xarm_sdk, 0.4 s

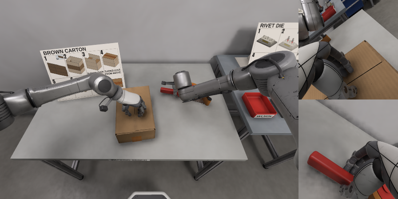R 739 -162 815, 0 0 -100, 98 -22 0, 31, tips 15 30 133, 25 75 135, 6 78 135, -11 78 132. L 519 72 900, 0 0 -100, -10 99 0, 30, tips 15 -28 134, 25 -74 135, 6 -74 135, -11 -74 131. Base. Head 0 52. Camera 131 0 1508, 62 0 -79, 0 -100 0
right.set_servo_cartesian([739.2, -162.4, 814.8, -179.8, -0.2, 77.5])
right.set_gripper_position(251)
right.move_thumb(15.2, 29.6, 133.1)
right.move_index(24.7, 74.9, 134.6)
right.move_middle(6.4, 78.0, 134.5)
right.move_ring(-11.4, 77.7, 131.5)
left.set_servo_cartesian([518.7, 72.2, 900.0, -179.8, 0.0, -174.1])
left.set_gripper_position(243)
left.move_thumb(14.9, -28.1, 133.7)
left.move_index(25.0, -73.7, 135.1)
left.move_middle(6.2, -74.1, 135.0)
left.move_ring(-10.9, -74.3, 131.4)
base.move(0.0, 0.0, 0.0)
head.move(-0.1, 51.7)

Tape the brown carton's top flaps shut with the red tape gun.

right.set_servo_cartesian([739.6, -162.6, 814.8, -179.9, -0.2, 77.5])
right.set_gripper_position(217)
right.move_thumb(15.1, 31.2, 133.5)
right.move_index(24.8, 70.8, 135.1)
right.move_middle(6.4, 73.3, 135.0)
right.move_ring(-11.4, 72.7, 131.5)
left.set_servo_cartesian([517.8, 73.3, 894.6, -179.9, -0.1, -174.2])
left.set_gripper_position(113)
left.move_thumb(16.0, -38.1, 131.6)
left.move_index(24.5, -68.2, 133.5)
left.move_middle(6.2, -70.1, 134.0)
base.move(-0.1, 0.0, 0.0)
